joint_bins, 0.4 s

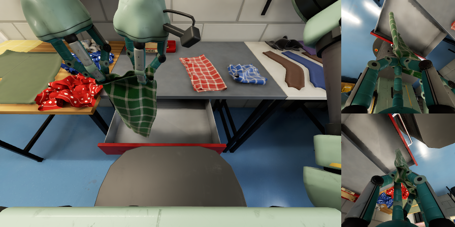R joints 119 9 -75 99 -100 116 123, 357 62 1026, 4 14 -99, -45 89 11, 0, tips 0 -5 147, 9 6 149, -6 2 148. L joints 134 45 -96 114 -83 111 5, 357 168 1025, -1 -18 -98, 86 -50 8, 3, tips 0 12 144, 7 -3 143, -8 -5 143. Torso joints 174. Base. Head 0 52. Camera 100 2 1203, 62 0 -79, 0 -100 0

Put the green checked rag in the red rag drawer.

128 128 128 128 128 128 128 85 128 128 128 128 128 128 128 128 128 128 128 128 128 128 128 128 37 128 128 128 128 128 128 128 128 128 128 128 128 128 128 128
